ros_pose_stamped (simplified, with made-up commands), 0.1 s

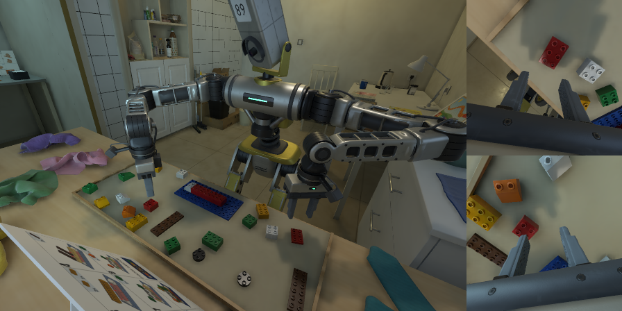R 468 -183 64, 0 0 -100, -60 -80 0, 45. L 315 255 70, 0 0 -100, 60 -80 0, 45. Base. Camera 802 302 493, -76 -43 -49, -51 86 5
right_pose: {position: {x: 0.4685, y: -0.1834, z: 0.0635}, orientation: {x: -0.949, y: 0.314, z: 0.001, w: 0.001}}
right_gripper: {position: 0.0454}
left_pose: {position: {x: 0.3155, y: 0.2554, z: 0.0698}, orientation: {x: 0.949, y: 0.316, z: -0.001, w: 0.001}}
left_gripper: {position: 0.0454}
base: {forward: 0.0000, left: 0.0000, turn_left: 0.000}

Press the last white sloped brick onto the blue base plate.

right_pose: {position: {x: 0.4966, y: -0.2281, z: 0.0615}, orientation: {x: -0.981, y: 0.196, z: 0.002, w: 0.001}}
left_pose: {position: {x: 0.3155, y: 0.2554, z: 0.0697}, orientation: {x: 0.949, y: 0.316, z: -0.001, w: 0.001}}
